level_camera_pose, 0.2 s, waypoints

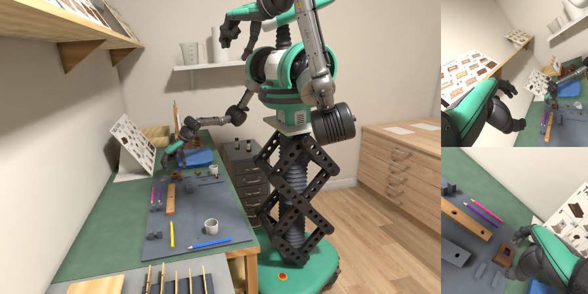R -250 481 1093, 1 100 0, -98 0 -19, 63, tips 15 8 124, 24 86 125, 7 86 125, -10 40 66, -21 39 59. L 42 -11 758, -37 87 33, 63 50 -59, 57, tips 15 -11 124, 23 -83 126, 6 -82 126, -10 -40 66, -21 -39 59. Base. Camera 1315, -3 34 94, 100 8 0
R437620523501600500402500481063t500500500i500500500m500500500r500500500l500500500 L511497439463587533563550441057t500500500i500500500m500500500r500500500l500500500 B500500500

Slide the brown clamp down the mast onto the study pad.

R437620523501600500402501481063l501500499 L511497440463587533563550441058t500499500i501500500
